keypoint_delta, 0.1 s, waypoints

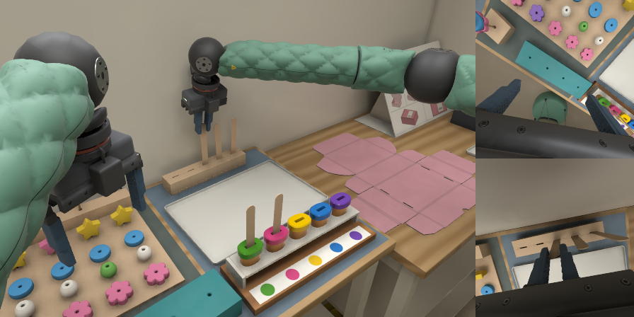R -100 441 856, -13 98 16, 80 0 60, 18. L -182 328 350, 0 100 0, 53 0 85, 110. Camera 601, -1 54 84, 100 1 0

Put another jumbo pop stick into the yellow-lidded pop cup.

R501462499506500505494500495 L500500500501499500501499500
